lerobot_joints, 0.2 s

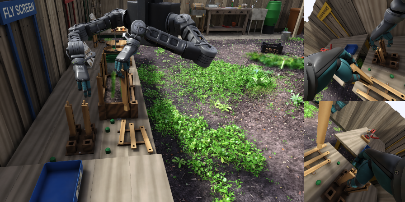R joints 76 20 -81 73 77 -53 -2, 639 16 1003, 0 0 -100, 60 80 0, 50, tips 15 14 124, 23 79 125, 6 79 125, -10 40 66. L joints 61 48 -54 119 47 -91 56, 538 178 1103, 0 0 -100, -100 0 0, 22, tips 15 -26 124, 24 -63 126, 5 -64 125, -10 -42 56. Torso joints 405. Base. Camera 1301 805 1481, -75 -46 -47, -53 85 2
{"right_j1.pos": 75.7, "right_j2.pos": 20.3, "right_j3.pos": -80.7, "right_j4.pos": 72.9, "right_j5.pos": 77.3, "right_j6.pos": -53.1, "right_j7.pos": -2.3, "right_grip.pos": 52, "right_thumb_x.pos": 15.0, "right_thumb_y.pos": 14.0, "right_thumb_z.pos": 124.2, "right_index_x.pos": 23.5, "right_index_y.pos": 79.0, "right_index_z.pos": 125.1, "right_middle_x.pos": 5.8, "right_middle_y.pos": 79.0, "right_middle_z.pos": 125.1, "right_ring_x.pos": -10.2, "right_ring_y.pos": 40.5, "right_ring_z.pos": 65.9, "left_j1.pos": 60.8, "left_j2.pos": 48.1, "left_j3.pos": -53.8, "left_j4.pos": 118.7, "left_j5.pos": 46.8, "left_j6.pos": -91.1, "left_j7.pos": 56.2, "left_grip.pos": 23, "left_thumb_x.pos": 15.0, "left_thumb_y.pos": -26.4, "left_thumb_z.pos": 124.0, "left_index_x.pos": 23.7, "left_index_y.pos": -63.2, "left_index_z.pos": 125.8, "left_middle_x.pos": 5.4, "left_middle_y.pos": -63.9, "left_middle_z.pos": 124.9, "left_ring_x.pos": -9.7, "left_ring_y.pos": -42.2, "left_ring_z.pos": 56.2, "t1.pos": 405.4, "forward.pos": 0.0, "left.pos": 0.0, "turn_left.pos": 0.0}

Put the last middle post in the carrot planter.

{"right_j1.pos": 76.0, "right_j2.pos": 16.7, "right_j3.pos": -82.1, "right_j4.pos": 68.7, "right_j5.pos": 70.4, "right_j6.pos": -51.7, "right_j7.pos": 8.9, "right_grip.pos": 52, "right_thumb_x.pos": 15.4, "right_thumb_y.pos": 13.3, "right_thumb_z.pos": 123.6, "right_index_x.pos": 23.5, "right_index_y.pos": 78.9, "right_index_z.pos": 125.1, "right_middle_x.pos": 5.8, "right_middle_y.pos": 79.0, "right_middle_z.pos": 125.1, "right_ring_x.pos": -10.2, "right_ring_y.pos": 39.8, "right_ring_z.pos": 65.8, "left_j1.pos": 60.8, "left_j2.pos": 48.1, "left_j3.pos": -53.8, "left_j4.pos": 118.7, "left_j5.pos": 46.9, "left_j6.pos": -91.1, "left_j7.pos": 56.2, "left_grip.pos": 8, "left_thumb_x.pos": 17.0, "left_thumb_y.pos": -53.4, "left_thumb_z.pos": 115.1, "left_index_x.pos": 21.1, "left_index_y.pos": -47.0, "left_index_z.pos": 120.3, "left_middle_x.pos": 5.2, "left_middle_y.pos": -52.0, "left_middle_z.pos": 120.0, "left_ring_x.pos": -10.7, "left_ring_y.pos": -43.2, "left_ring_z.pos": 55.2, "t1.pos": 405.3, "forward.pos": -0.2, "left.pos": -0.2, "turn_left.pos": 0.0}
